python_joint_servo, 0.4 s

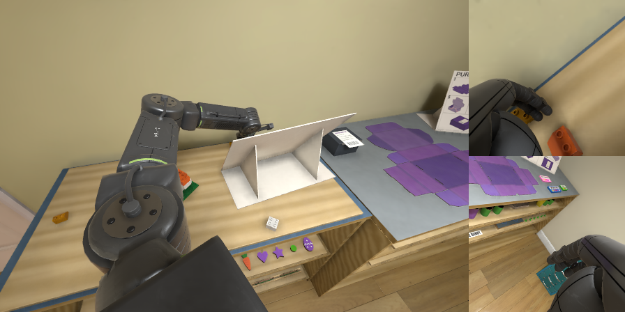R joints -10 123 19 108 103 -53 32, 503 -349 337, 0 0 -100, 100 0 0, 81, tips 13 -10 103, 18 89 104, 3 90 105, -11 90 102, -24 88 86. L joints 87 74 -107 82 59 -60 92, 517 549 54, 5 -14 -99, -37 -92 11, 65, tips 13 1 105, 20 -76 106, 5 -79 106, -9 -34 55, -18 -32 50. Torso joints 674. Base. Head 55 42. Camera 101 69 571, 43 61 -67, 82 -58 0
right.servo_j([-0.183, 2.139, 0.330, 1.883, 1.805, -0.924, 0.562])
right.gripper.move(0.081)
right.move_thumb(0.013, -0.010, 0.103)
right.move_index(0.018, 0.089, 0.104)
right.move_middle(0.003, 0.090, 0.105)
right.move_ring(-0.011, 0.090, 0.102)
right.move_little(-0.024, 0.088, 0.086)
left.servo_j([1.513, 1.284, -1.871, 1.424, 1.033, -1.056, 1.609])
left.gripper.move(0.065)
left.move_thumb(0.013, 0.001, 0.105)
left.move_index(0.020, -0.076, 0.106)
left.move_middle(0.005, -0.079, 0.106)
left.move_ring(-0.009, -0.034, 0.055)
left.move_little(-0.018, -0.032, 0.050)
torso.move(0.674)
base.move(0.000, 0.000, 0.000)
head.move(0.957, 0.733)

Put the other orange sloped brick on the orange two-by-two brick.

left.servo_j([1.468, 1.265, -1.878, 1.394, 1.024, -1.004, 1.624])
left.gripper.move(0.045)
left.move_thumb(0.013, -0.011, 0.105)
left.move_index(0.020, -0.067, 0.106)
left.move_middle(0.005, -0.067, 0.106)
